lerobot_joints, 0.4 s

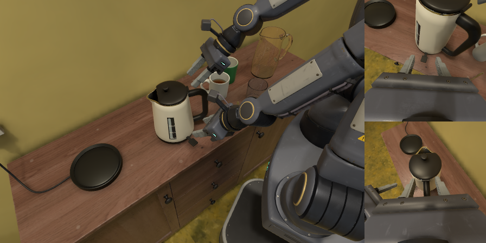R joints -43 22 -25 113 33 16 124, 490 -9 1051, 50 48 -72, 68 -73 -1, 52. L joints 96 -48 117 139 165 14 46, 407 81 945, 68 -4 -73, -5 -100 0, 55. Torso joints 518. Camera 211 463 1498, 37 -52 -77, -85 -53 -5
{"right_j1.pos": -43.3, "right_j2.pos": 21.5, "right_j3.pos": -25.3, "right_j4.pos": 113.3, "right_j5.pos": 33.4, "right_j6.pos": 16.4, "right_j7.pos": 124.0, "right_grip.pos": 47, "left_j1.pos": 96.1, "left_j2.pos": -47.9, "left_j3.pos": 117.0, "left_j4.pos": 139.3, "left_j5.pos": 165.3, "left_j6.pos": 14.5, "left_j7.pos": 46.2, "left_grip.pos": 50, "t1.pos": 517.9}

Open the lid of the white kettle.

{"right_j1.pos": -56.7, "right_j2.pos": 34.4, "right_j3.pos": -40.8, "right_j4.pos": 91.5, "right_j5.pos": 21.3, "right_j6.pos": 42.0, "right_j7.pos": 144.5, "right_grip.pos": 47, "left_j1.pos": 91.3, "left_j2.pos": -59.1, "left_j3.pos": 124.9, "left_j4.pos": 130.7, "left_j5.pos": 159.4, "left_j6.pos": 8.2, "left_j7.pos": 67.4, "left_grip.pos": 50, "t1.pos": 519.1}
